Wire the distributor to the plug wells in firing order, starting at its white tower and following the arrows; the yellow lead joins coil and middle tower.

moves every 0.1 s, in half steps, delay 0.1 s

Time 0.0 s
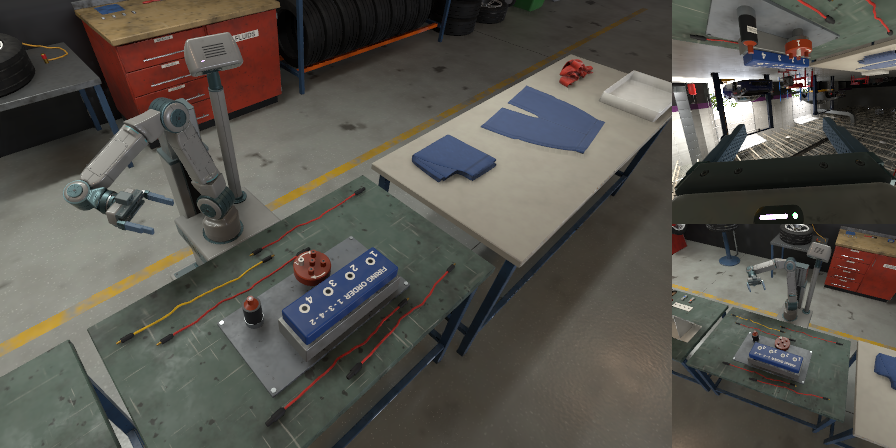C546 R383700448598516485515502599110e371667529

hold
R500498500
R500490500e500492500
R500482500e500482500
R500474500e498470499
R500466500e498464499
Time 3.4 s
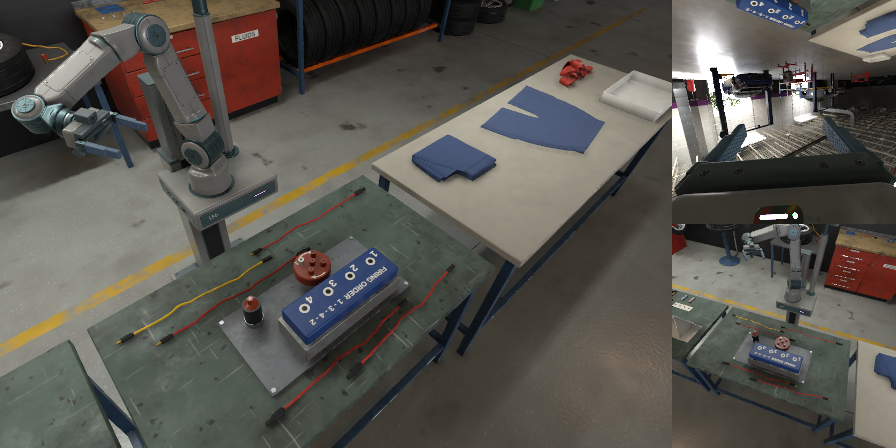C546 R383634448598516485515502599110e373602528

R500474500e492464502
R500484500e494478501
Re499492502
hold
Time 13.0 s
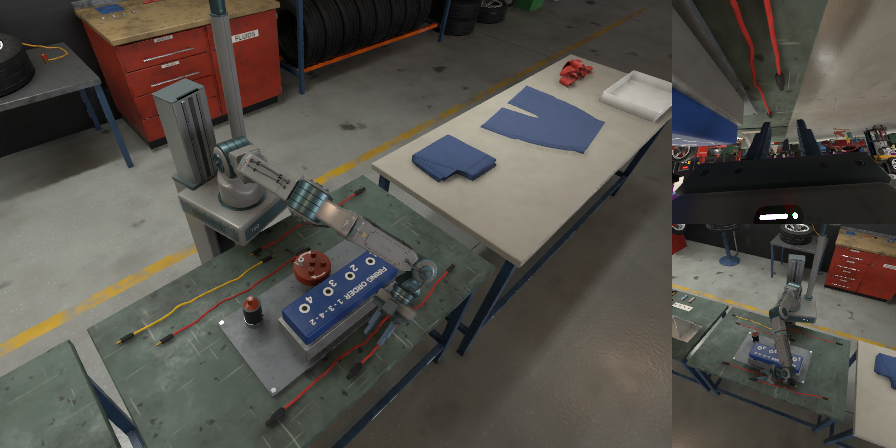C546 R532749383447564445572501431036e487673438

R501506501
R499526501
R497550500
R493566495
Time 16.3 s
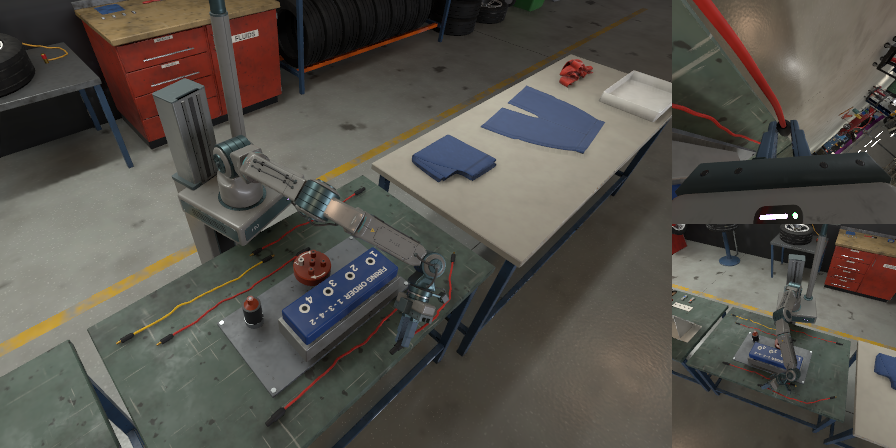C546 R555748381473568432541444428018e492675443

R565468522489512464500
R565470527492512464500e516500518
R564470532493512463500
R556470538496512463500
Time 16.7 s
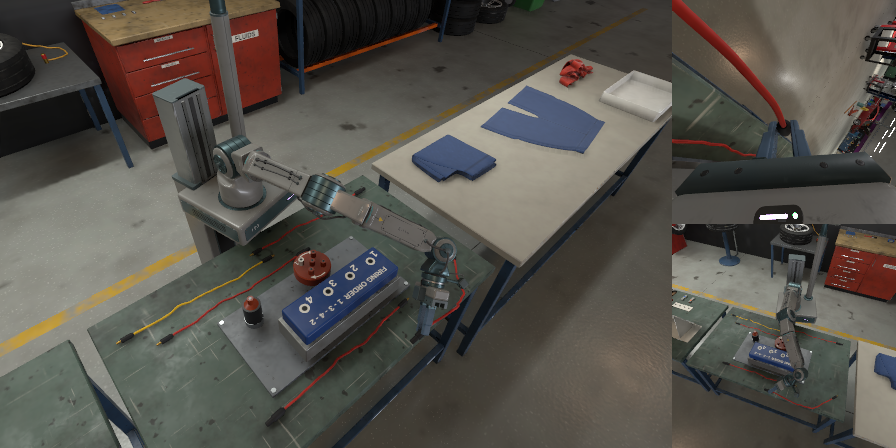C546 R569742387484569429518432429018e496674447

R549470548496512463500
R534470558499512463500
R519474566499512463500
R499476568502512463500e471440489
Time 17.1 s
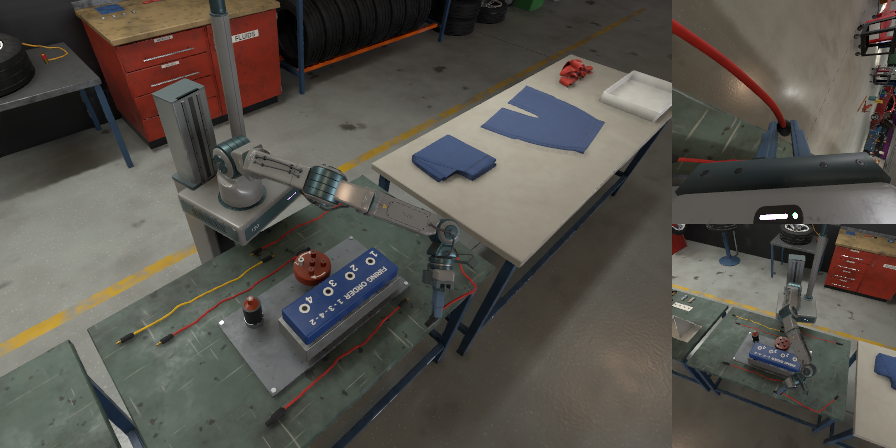C546 R577736399497570429493429430018e495666449

R487480569505512463500e464440484
R473482565506514465500e457438485
R467484565506514465500e455440486
R460486563509516465500
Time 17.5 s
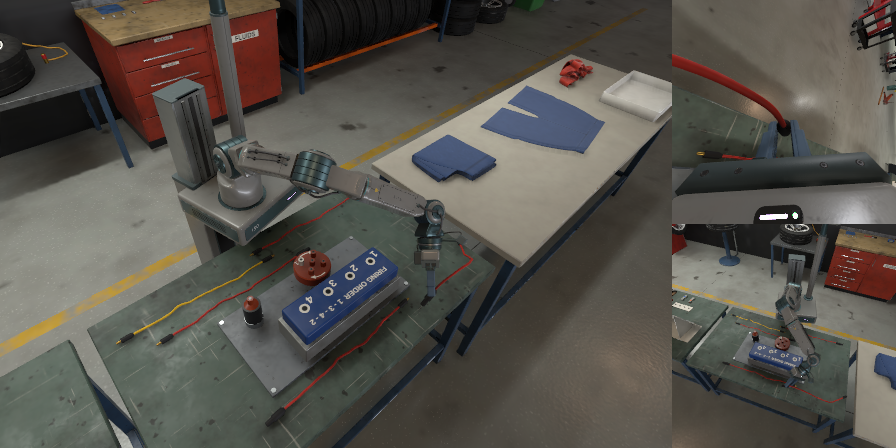C546 R572732413509572431468436430018e487653447

R457488560510516464500
R453490559512516465500
R453488559513514467500e452454492
R453488559514514468500e451460490
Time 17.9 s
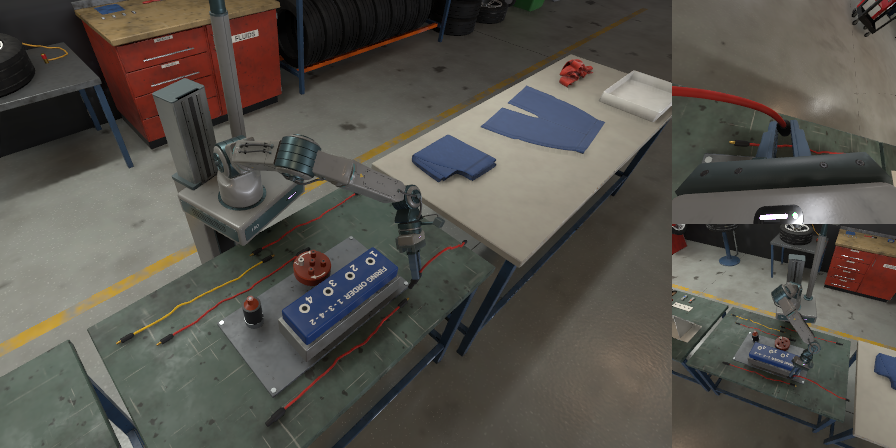C546 R563729425520573435447452430018e477641445

R452490557516516467500
R449492557517516468500
R448492555517516468500
R445494555519516470500e451470493
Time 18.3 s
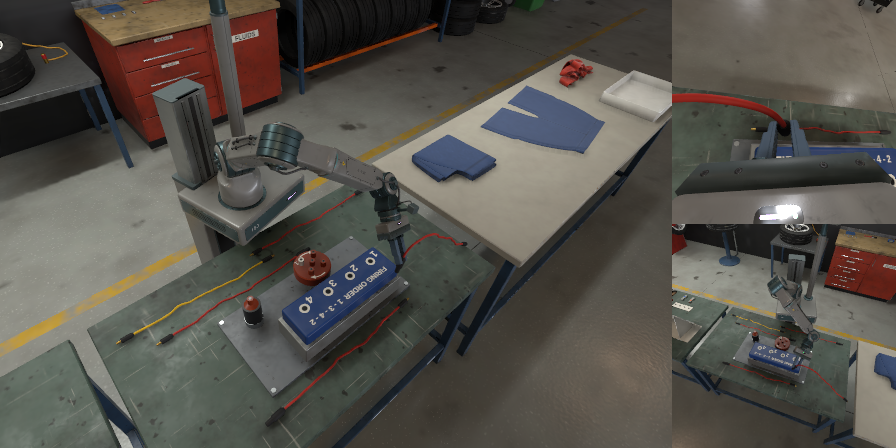C546 R552727437530574440430474433018e467633444

R443494554520516471500e449476492
R439496555520516474500
R436498555517514480500
R450506537511508488500
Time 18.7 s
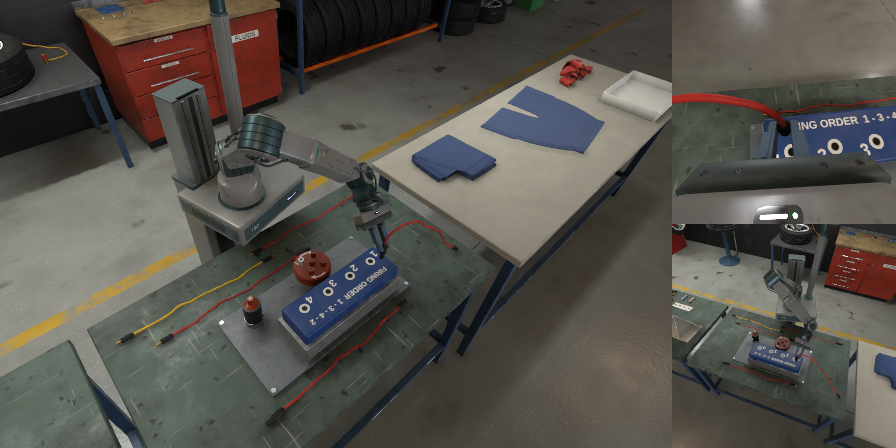C546 R539726449538576446421497439018e457628444

R468514513506502495500
R487514498
hold
R500500500
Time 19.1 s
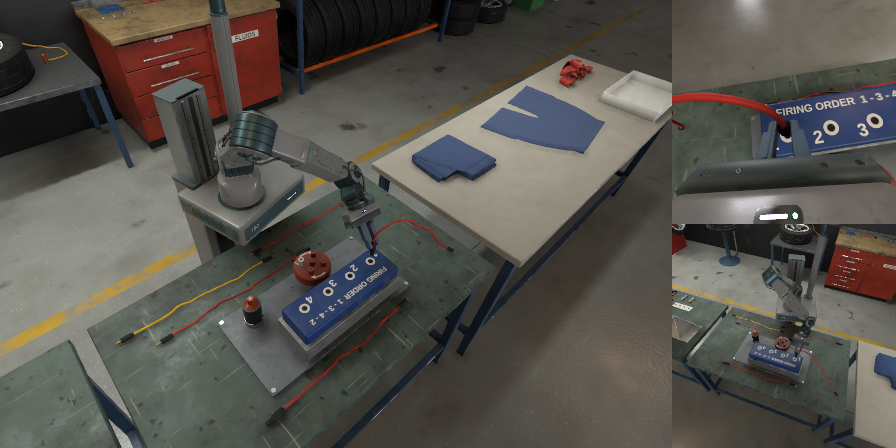C546 R535729450539576448420500440018e455628443

hold
hold
R497516500
R494530500
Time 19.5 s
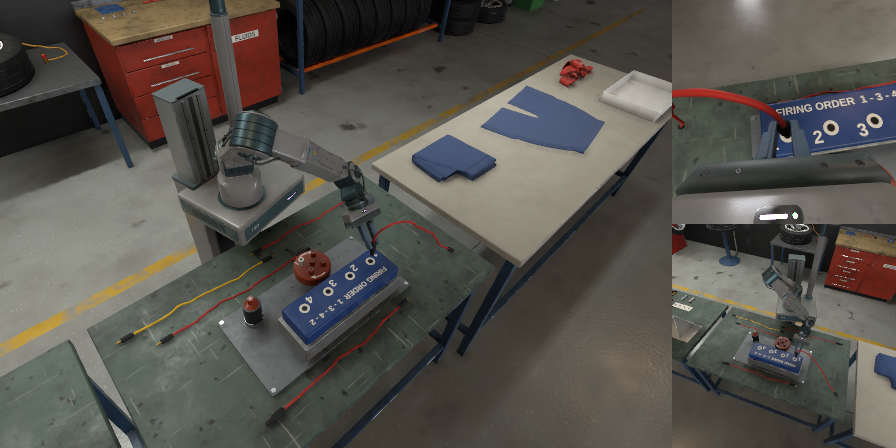C546 R535730450539576448420500440018e456628442

R497536500
R499532499
R503524494500502500500
R506520492
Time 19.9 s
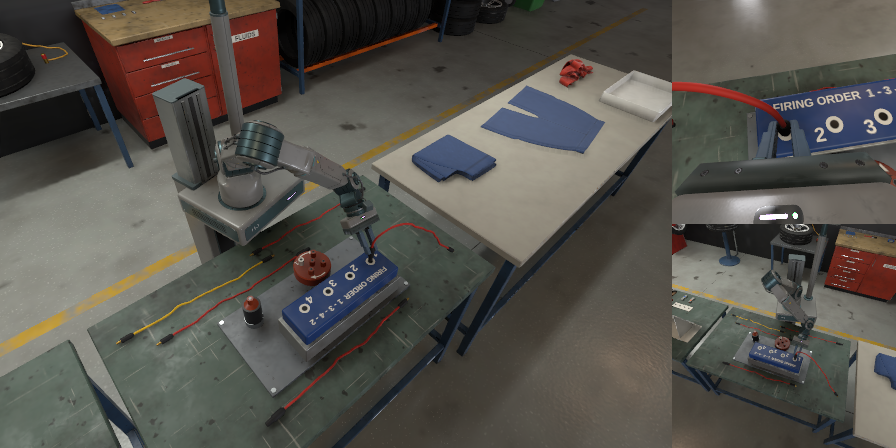C546 R535736450539576448420500440018e459633440

R504516496
R501516499
R501512499
hold
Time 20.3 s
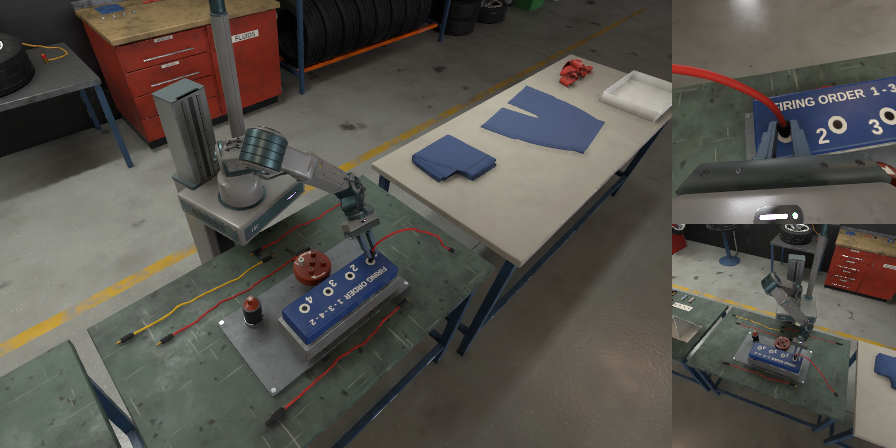C546 R535738449539576447420500441018e460635439

hold
hold
hold
hold
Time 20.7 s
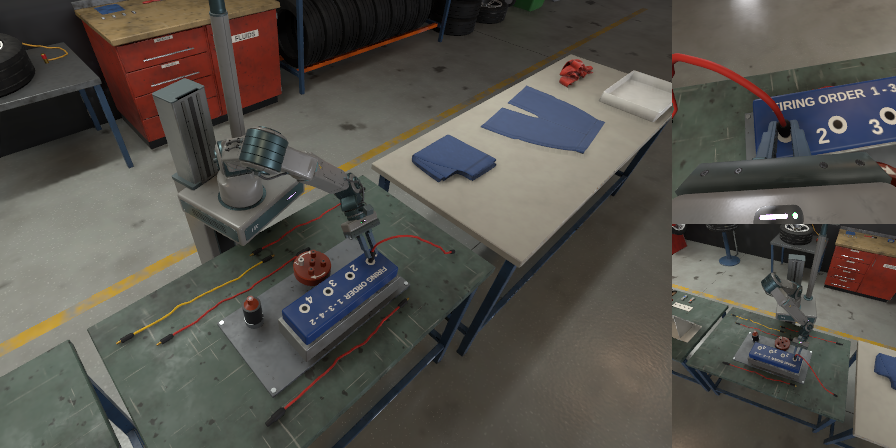C546 R535738449539576447420500441018e461635439

R500520500
R500534500
R500540500504500502500e511534482
R500540500
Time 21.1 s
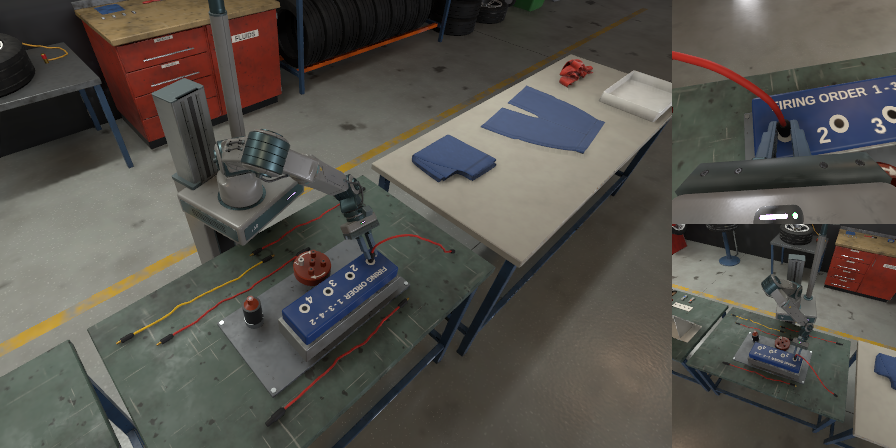C546 R535740449539574446419500441018e462638438

R500544500
R500548500510498508500
hold
hold
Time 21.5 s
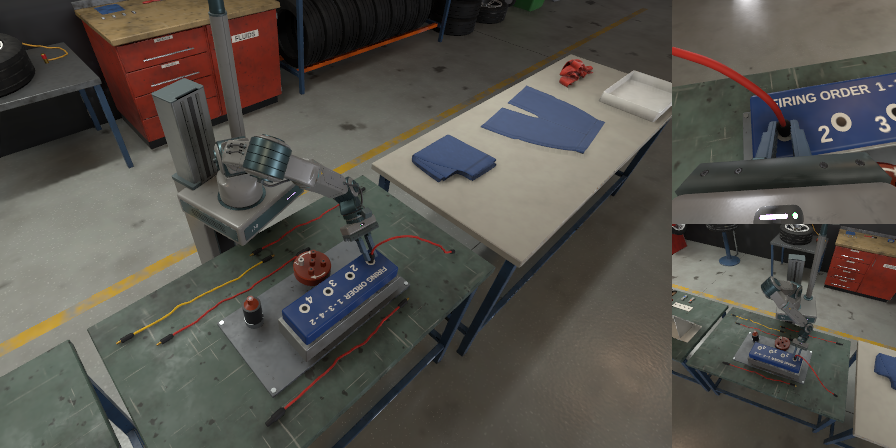C546 R535742449540574446420500440018e463640437

R500524500507500505500
R501514499
R501506499506500503500
R501500499
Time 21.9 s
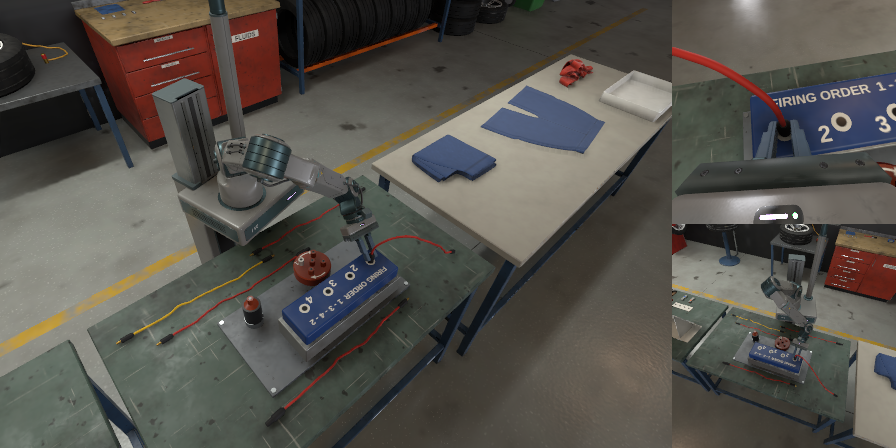C546 R535742449539575447420500440018e462639437

R501498499
hold
R501496499
hold
hold
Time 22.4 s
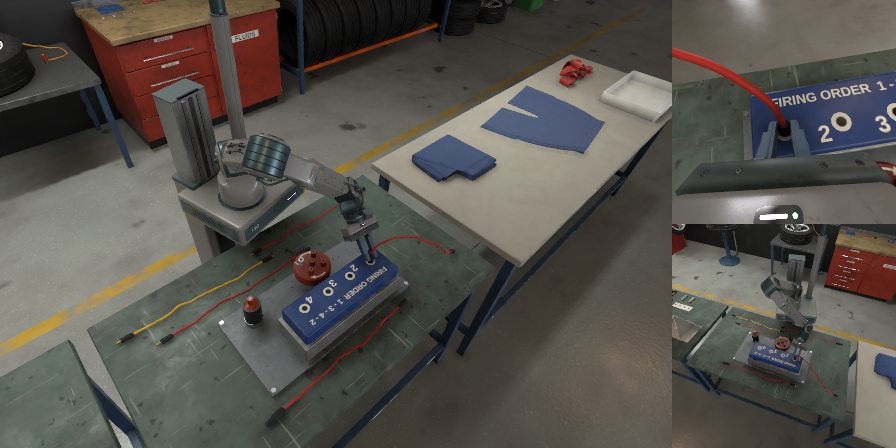C546 R535742449539576448420500440018e462639437

R501496499500500500510
hold
hold
hold
R496496504
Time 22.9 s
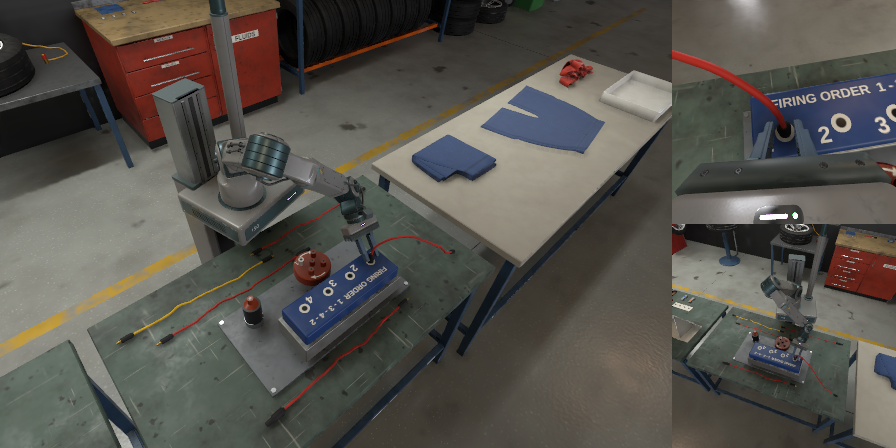C546 R535742449539576448420500440028e462638437

R491486514
R483470523
R477456534
R479444546501502499500
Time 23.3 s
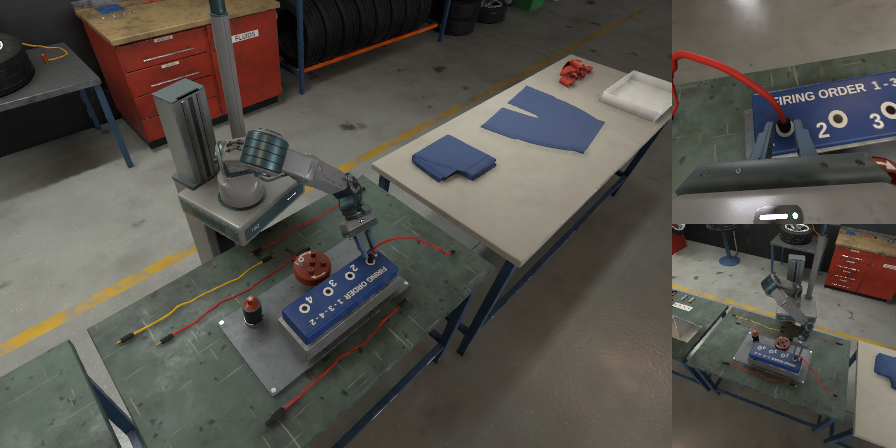C546 R533737452539576448420500440028e459633441

R487436560506504495500e481452533
R507444567512508489504
R531462567521512484500
R552482564525514480500
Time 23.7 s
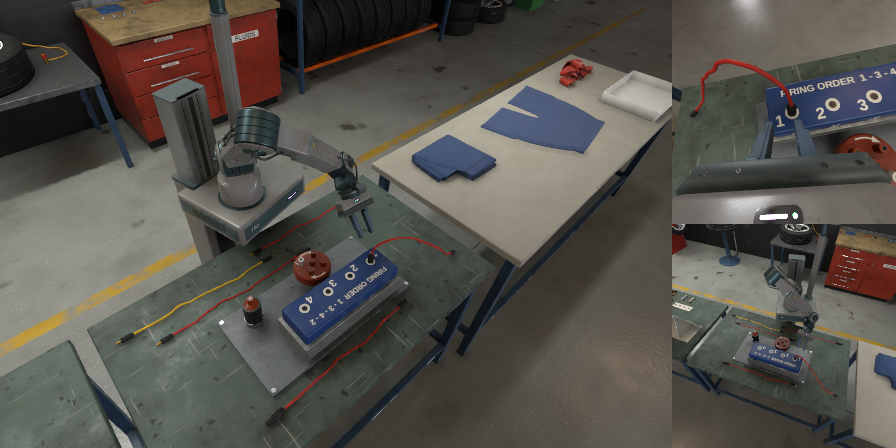C546 R531726465541577451418508444032e458626446

R564496556528516480500
R570506550529516482500e545542487
R573512545529518482500e548550484
R573518539528518483500
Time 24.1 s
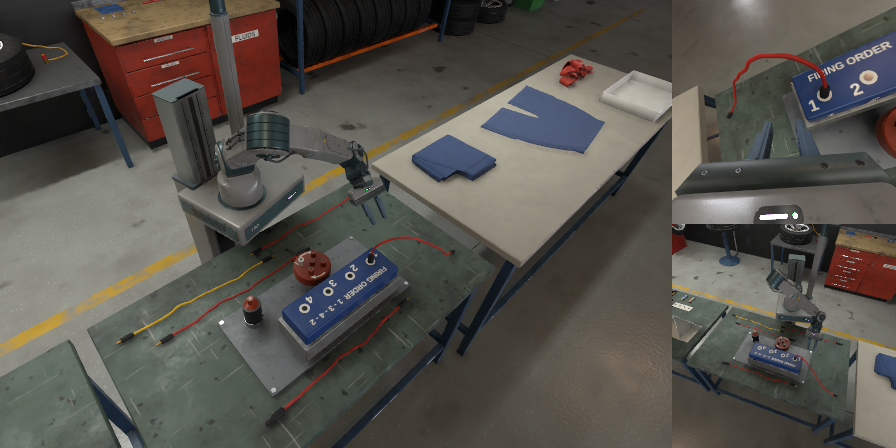C546 R545725477546580462414530458032e467633444

R575524535529518484500
R575530529530518486500
R574538525530518489500
R572542523532518490500
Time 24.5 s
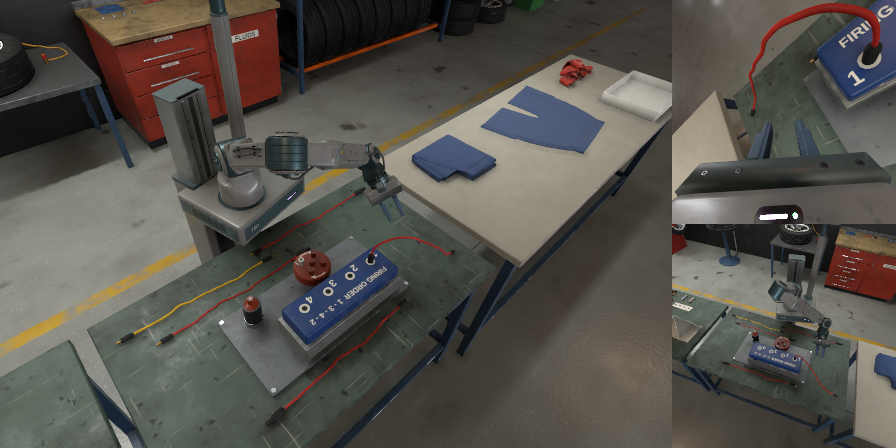C546 R560730484550582472414545478032e477645443

R572544523532518490500
R573546521532520493500e543576494
R571548519531520496500e543578499
R571552516530520497500e539574505
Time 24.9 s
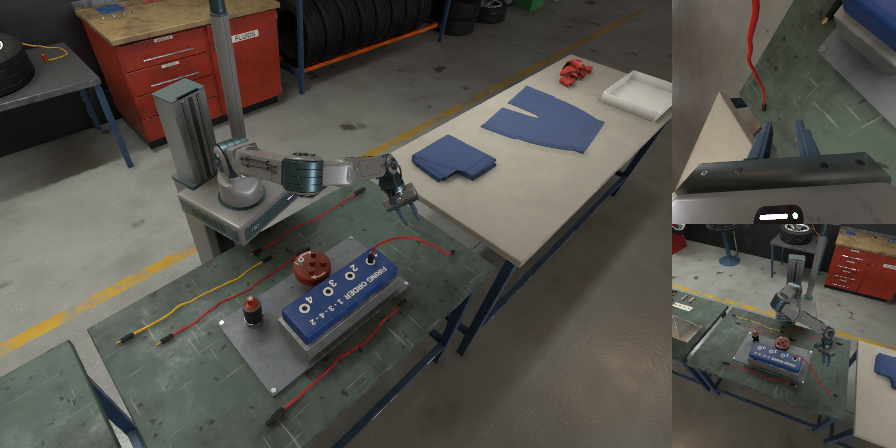C546 R576740488551585484414552502032e486660442

R570554512528520499500e539574510
R569550508523516498500
R564546499513510499500
R545532497
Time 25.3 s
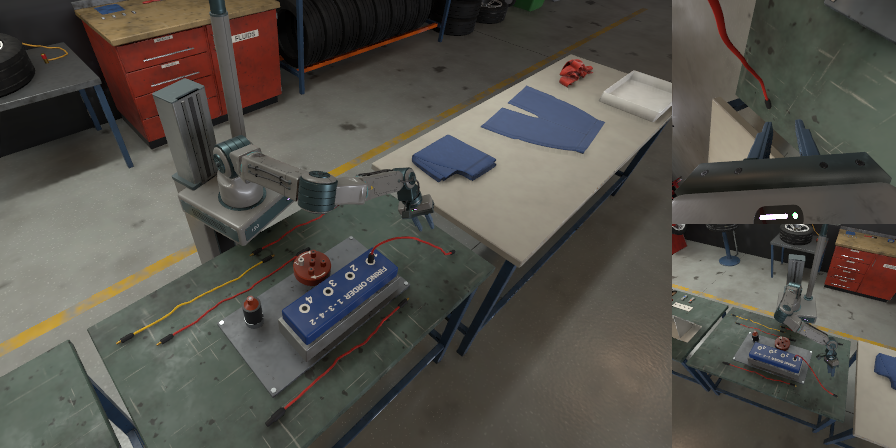C546 R590751491550586493416550523032e494674445

R521514497
hold
hold
hold
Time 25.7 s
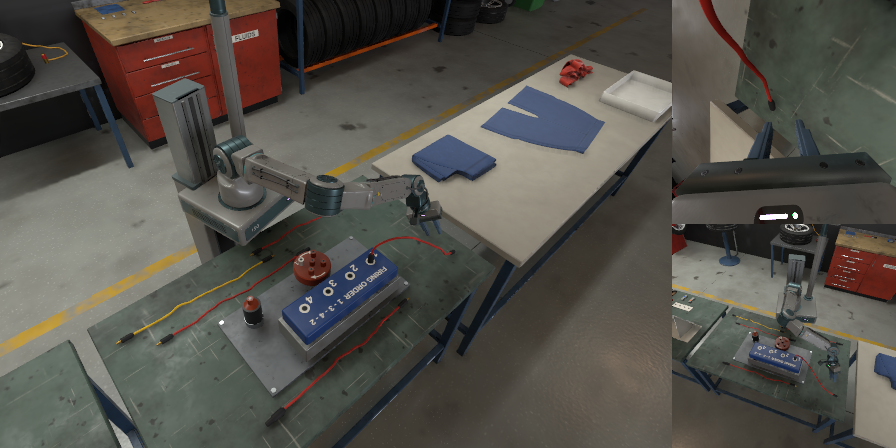C546 R595754490550586493417550523032e496676447

hold
hold
R499498499
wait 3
R522508491510504502500
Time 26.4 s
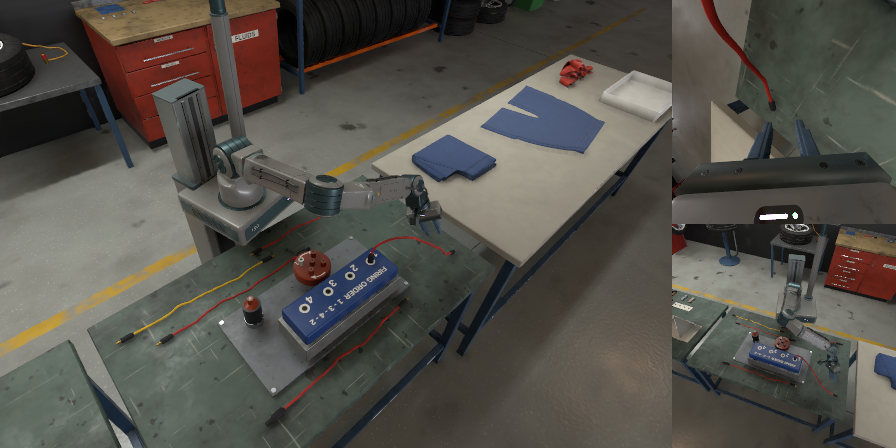C546 R595754490550586493417550523032e496675447

R543518482519508507500
R558532477524512511500e523558520
R560538480525514513500e531568531
R556548487525516513500
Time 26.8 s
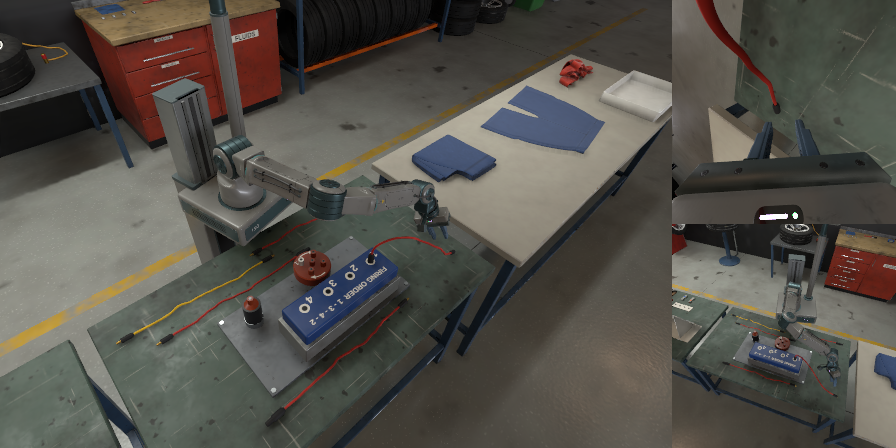C546 R604758487545589502416541535032e500686451

R548556494522514512500
R538562501514508509500
R528560501507504505500
R520548501
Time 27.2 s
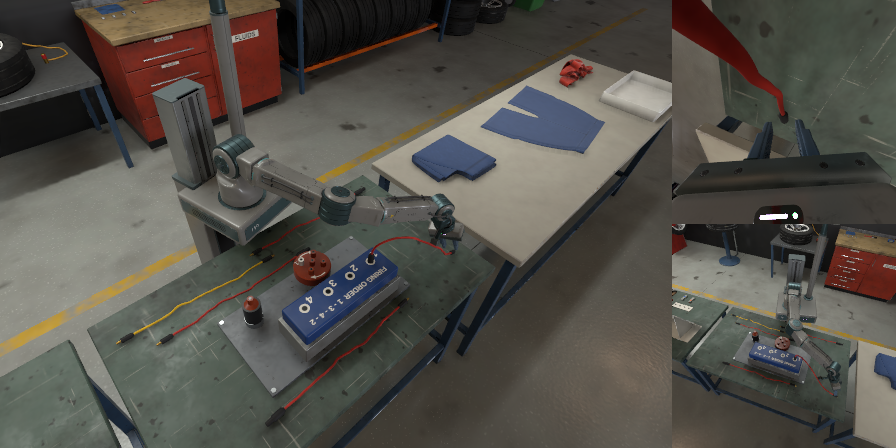C546 R613770486538592511416529546032e507698462

R514536501
R507518502
hold
hold
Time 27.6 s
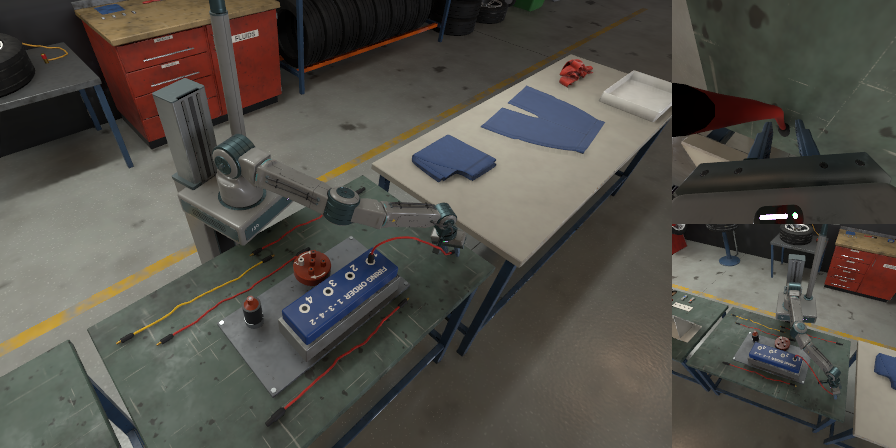C546 R616776486538592511416529547032e509702465

hold
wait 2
R499500499500500500468
hold
hold
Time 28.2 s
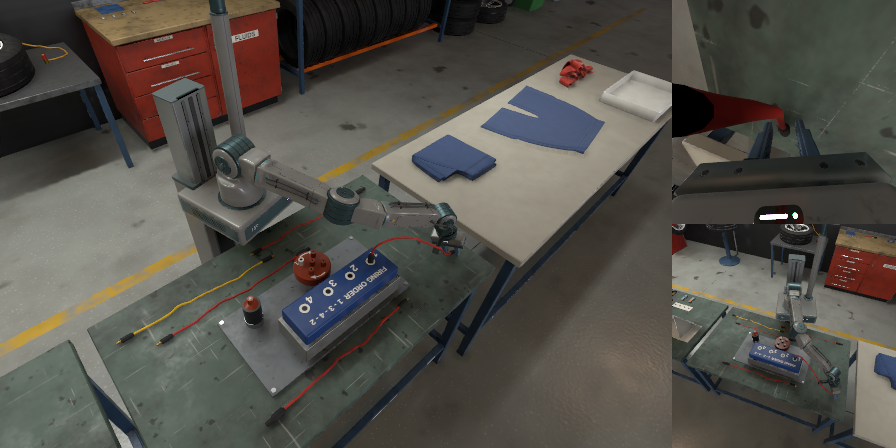C546 R615776486538592511416529547017e508701465

hold
R494486503e495494488
R483462505499496499500e486480467
R466440507496488496500
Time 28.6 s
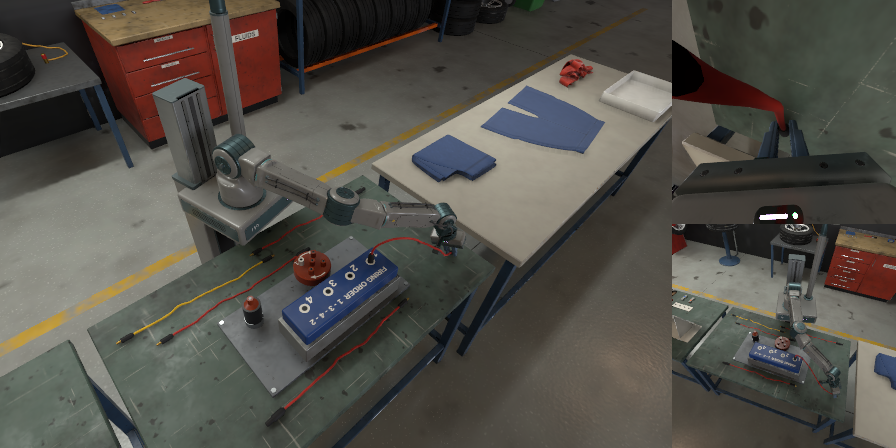C546 R615775486538592511416529546014e507700462

R443430508493478495500
R430430509490470495500
R426434510489466494500e444446429
R424440512489464494500
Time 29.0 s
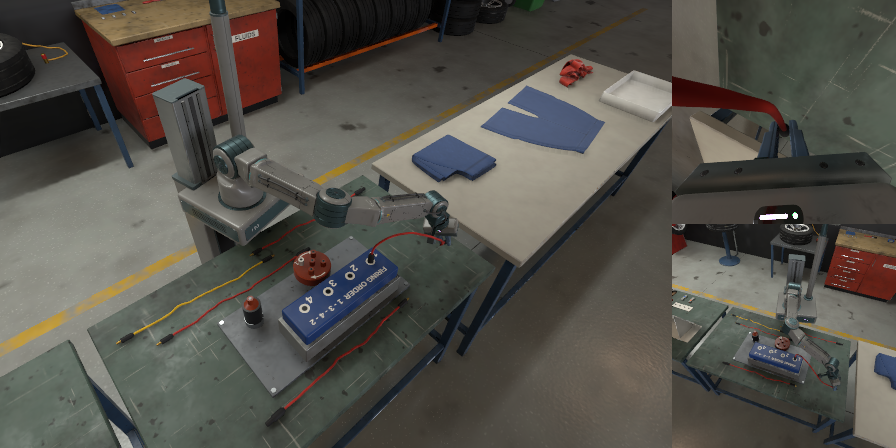C546 R603760488540591512411535530014e498687447

R424442512489462494500
R424442512488462492500
R424444512486464491500e444454456
R423444510486464491500e440458457
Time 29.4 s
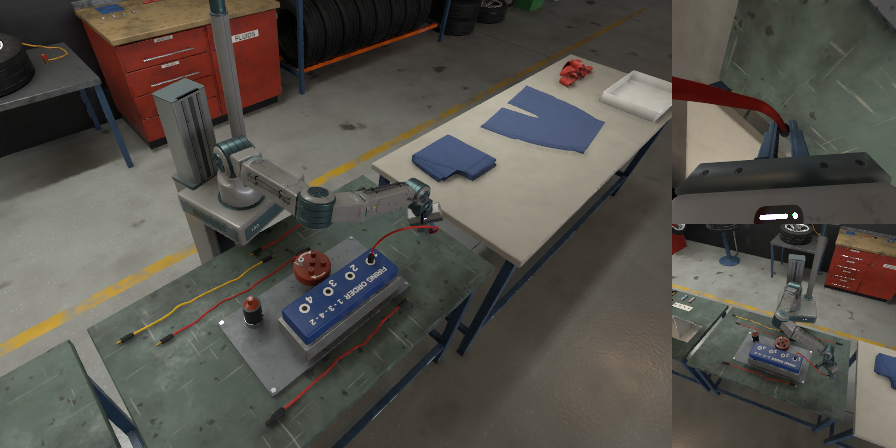C546 R587748490542590514409542503014e486677437

R423444507488464492500e442460463
R425444506488462492500e439458466
R422446506486464491500e436458468
R422446503486464491500e433460471
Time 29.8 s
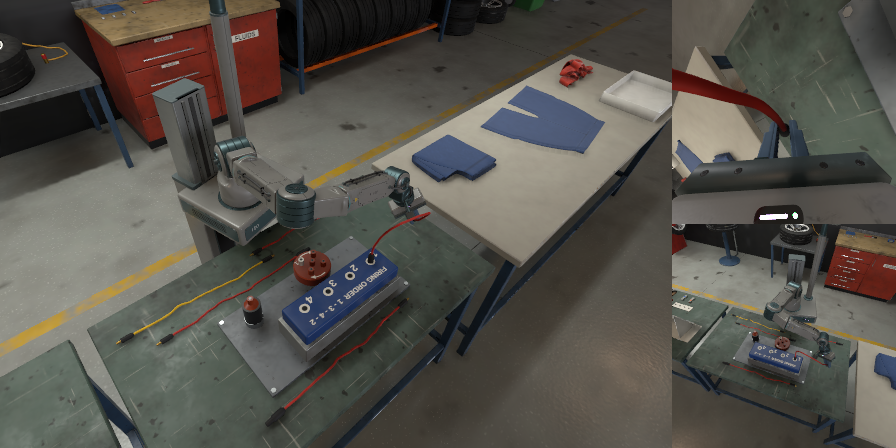C546 R571737492544588517415547475014e473668429

R422444500486464491500e431462474
R424446499486464491500e429468475
R424446499486464491500
R422446495486466491500
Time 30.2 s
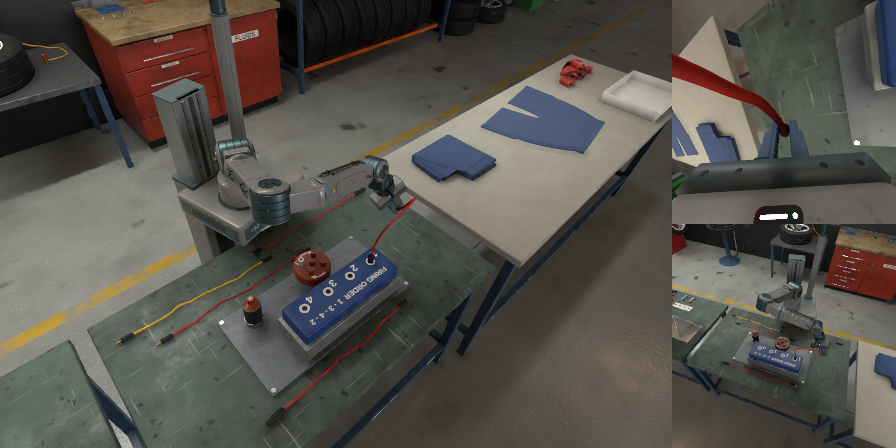C546 R555726492546587519429549450014e458660424

R424444490485466489500
R426446486486466488500e412486480
R426446481486464488500e409502480
R425450474485466489500e405508481
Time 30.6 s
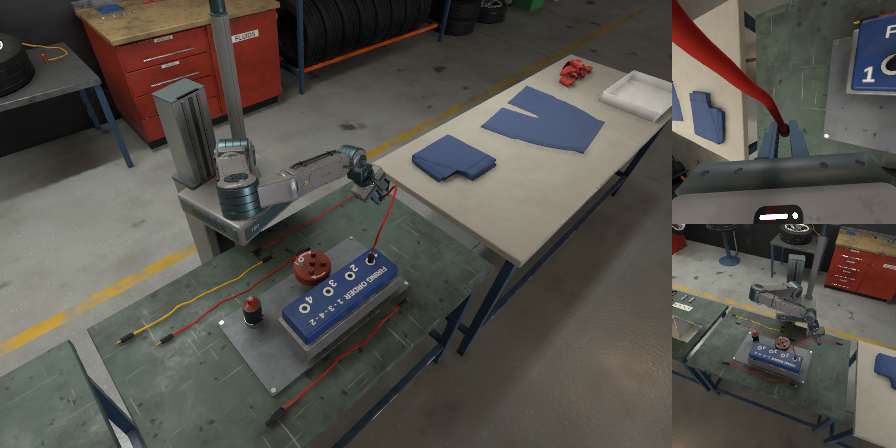C546 R539714489548585522448548429014e439656420

R425452468485466489500e399514484
R427458461485466489500e399526486
R429466454484466488500e396542486
R429478448484466488500e399556489
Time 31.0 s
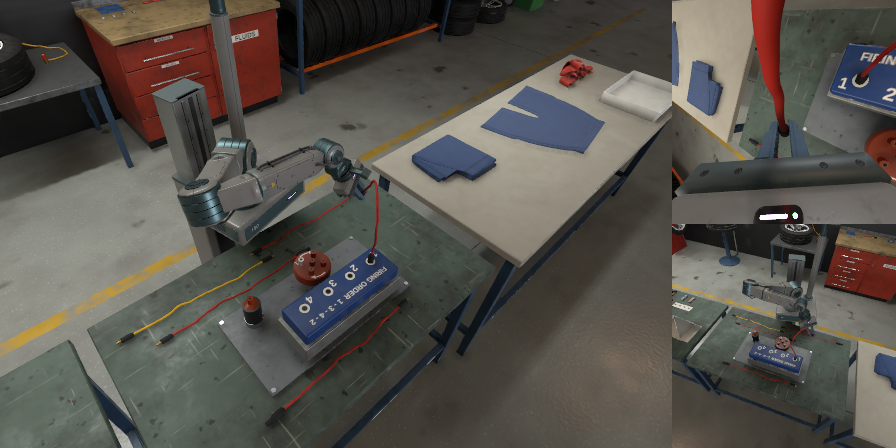C546 R523705482550583525472542414014e418661417

R428490444484466488500e398566495
R428504441485466487500e401576503
R428516444485468487500e400586509
R428528447484468488500e407590517
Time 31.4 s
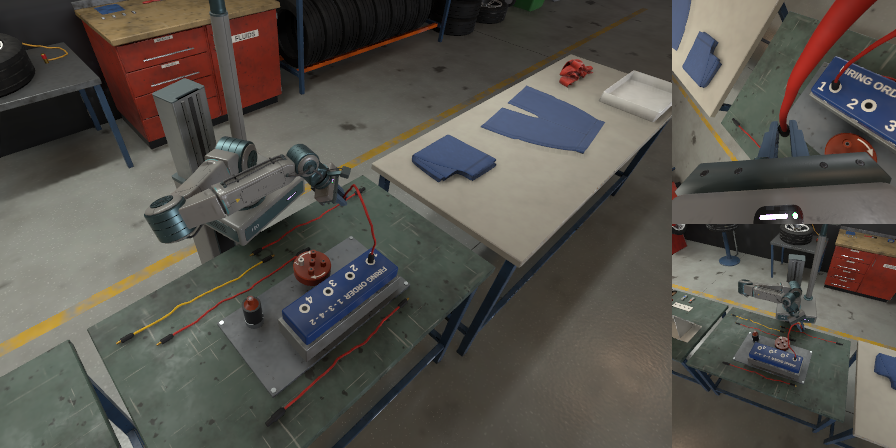C546 R508704470552581528498533406014e397677417

R430536450482468486500e412592525
R432544454482466486500e415590534
R431548457482468486500e420590543
R434554460482468486500e428594549
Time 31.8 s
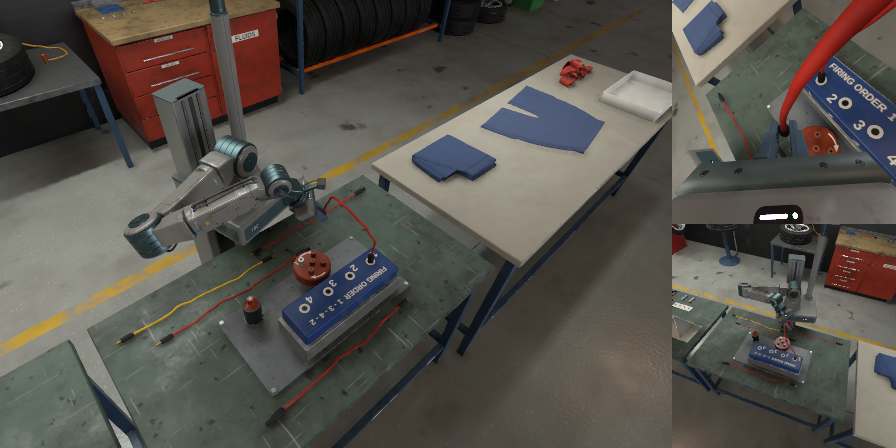C546 R493712460553579531524521405014e378697424

R437558463482468486500e429572556
R444568467482470486500e423530561
R449574473484474488500e426510561
R468572486486480491500e448498544
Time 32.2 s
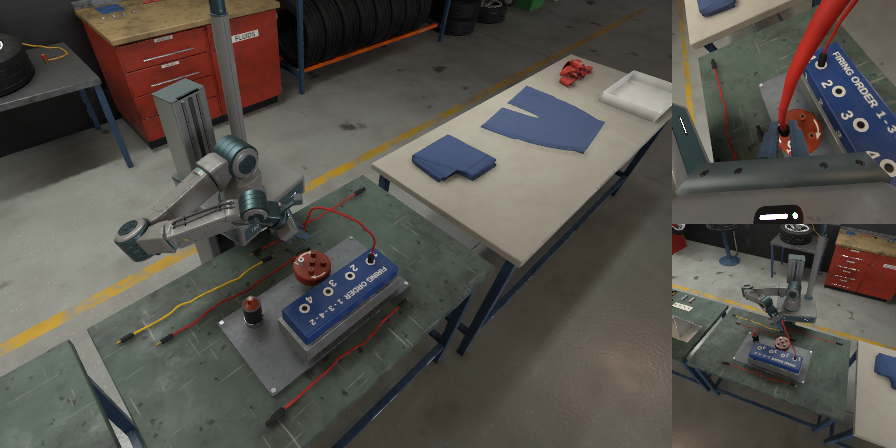C546 R481724453555577533545506411014e363707437

R496560501492488494500e479498519
R511540509496494498500
R510518505
hold
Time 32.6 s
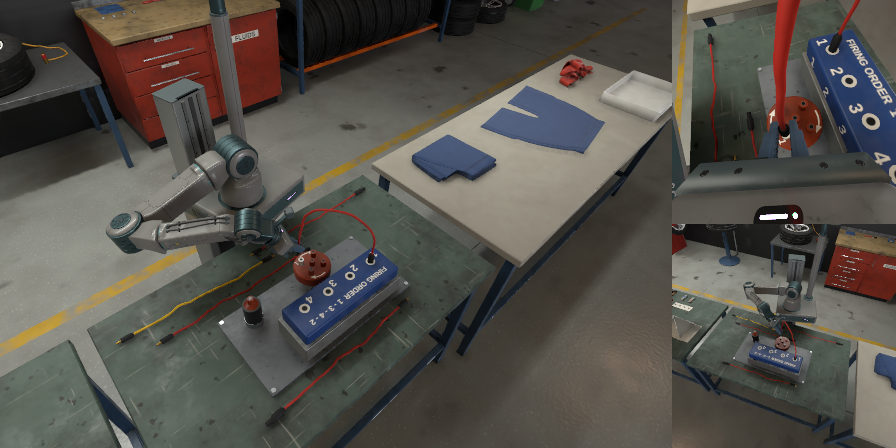C546 R479735453555577534553500415014e361708439

hold
hold
hold
hold
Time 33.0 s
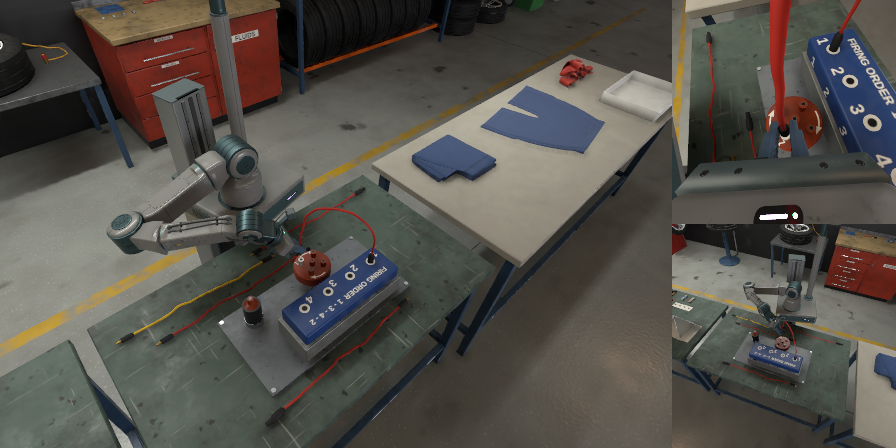C546 R479735452555577534552500415014e361707439

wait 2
R497514500
R494526500e490498509
R494524500e488488508
R499516499e493478501
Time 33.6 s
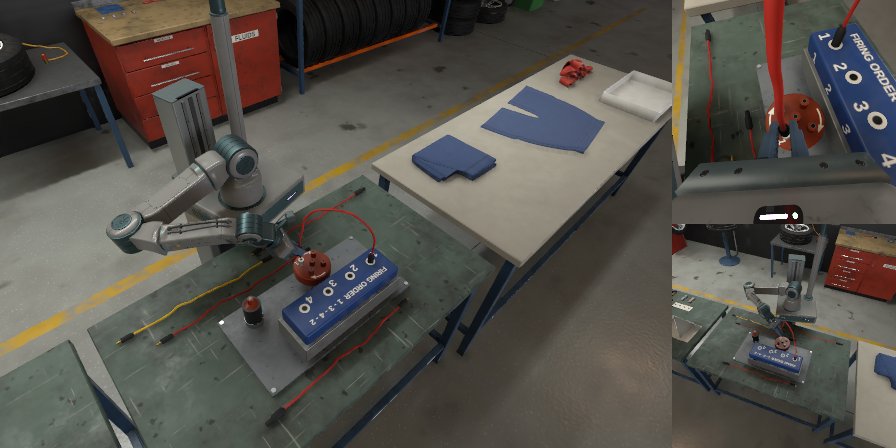C546 R479739452555577534552500415014e359707440

R506514503e502490496
R511514506e507502493
R507516505e507506496
R501516501
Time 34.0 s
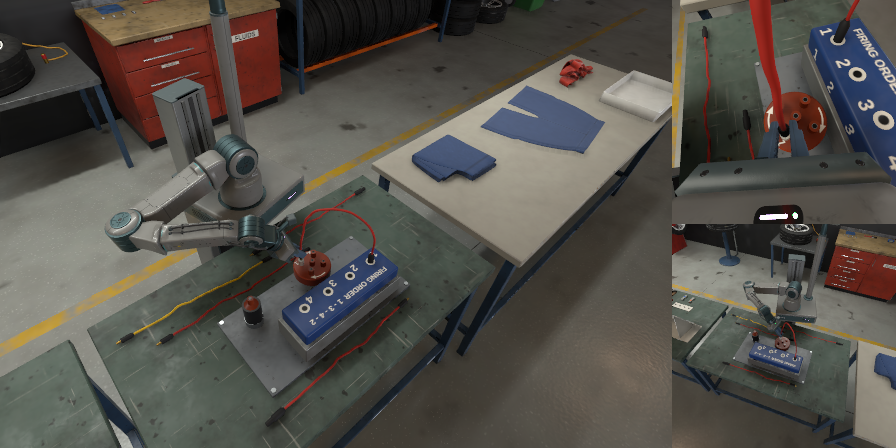C546 R480742453555577533552500415014e360706439

hold
hold
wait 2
R500510503
R500516503
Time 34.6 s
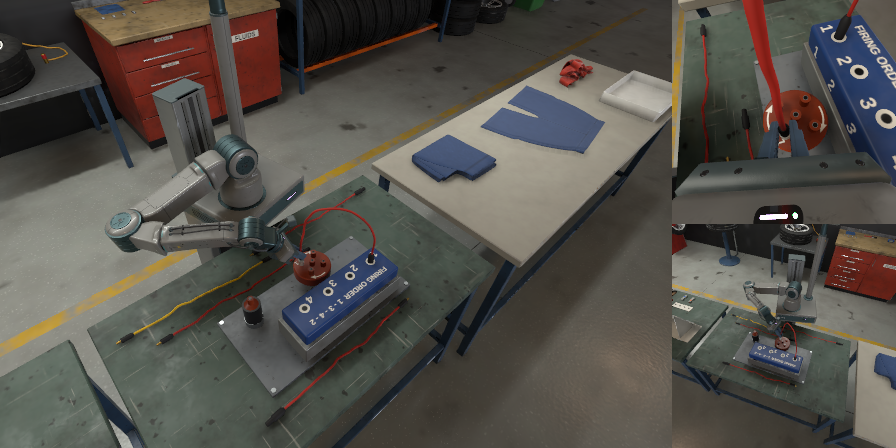C546 R480743453555577533552500415014e359706440

R500520503
R501524501
R500524503500500506500
R500530503
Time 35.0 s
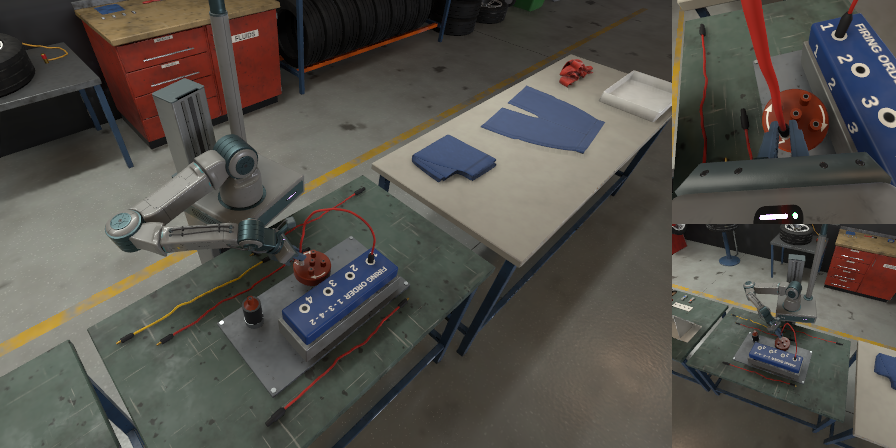C546 R480744453556576533552499415014e359707440

R499530501
hold
R501500499500500500500
hold
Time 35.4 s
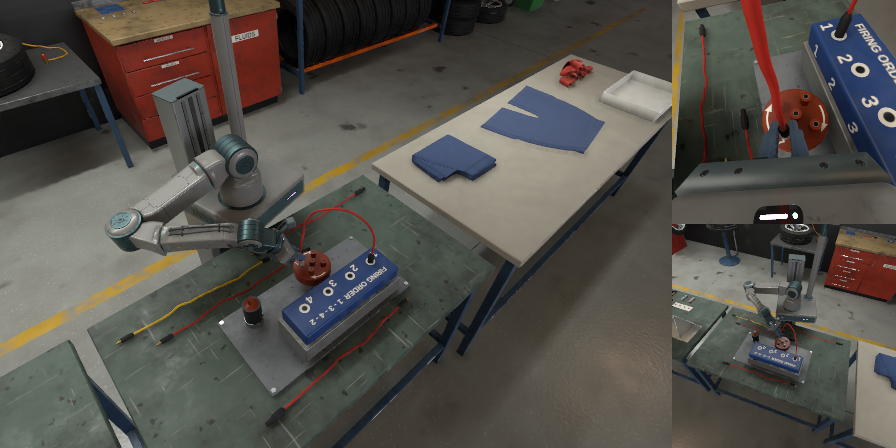C546 R480744453556576533552499415014e359707440

hold
hold
hold
Re500478497
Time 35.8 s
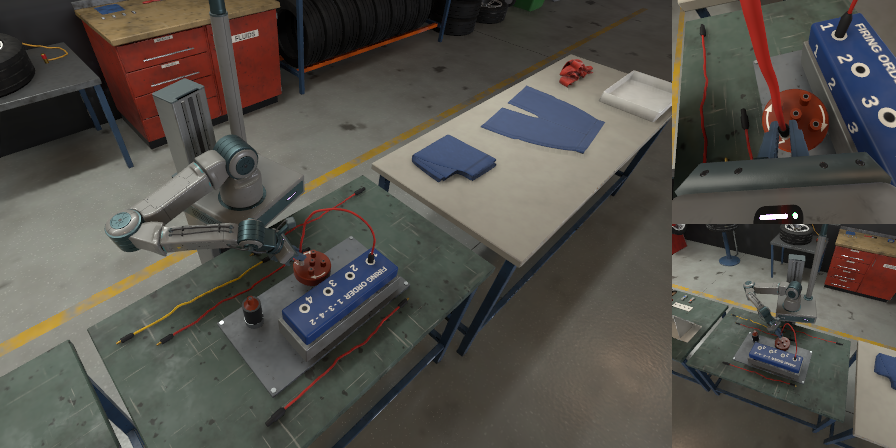C546 R480744453555576533552500415014e359707440

Re498434491
Re502400487
Re508382488
Re518382490
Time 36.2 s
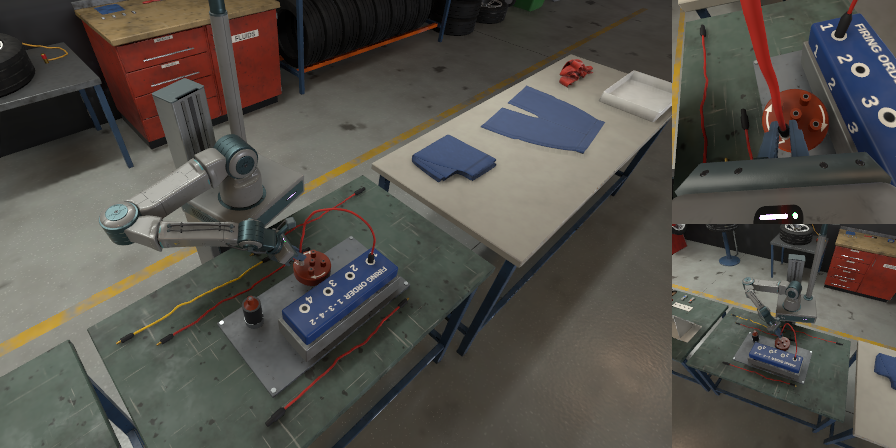C546 R480744453556576534552500415014e359689438

Re523388493
Re530396494
R500500500e536402498
Re540410499
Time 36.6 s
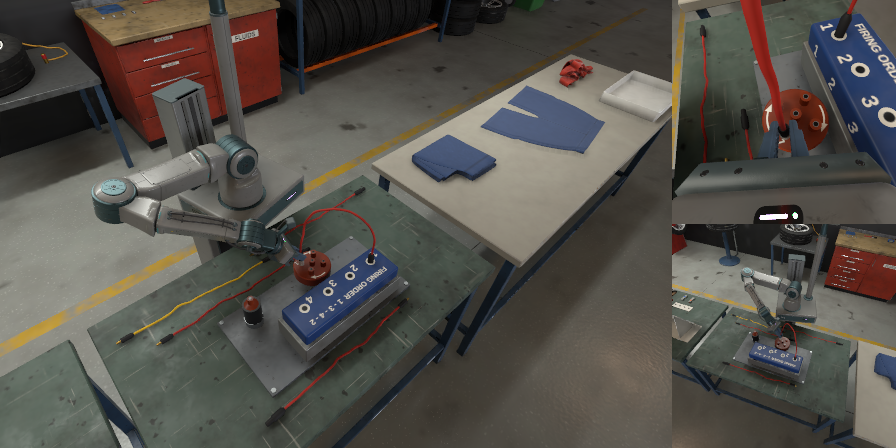C546 R480744453556576533552500414014e365668437

Re540418502
Re542426502
Re541434503
Re541442503
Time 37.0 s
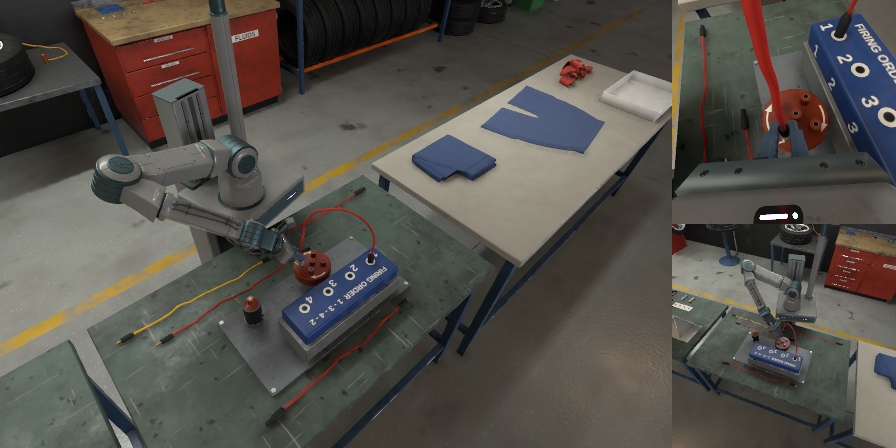C546 R480744453556576533552499414014e372652437

Re538450503
Re530466503
hold
hold
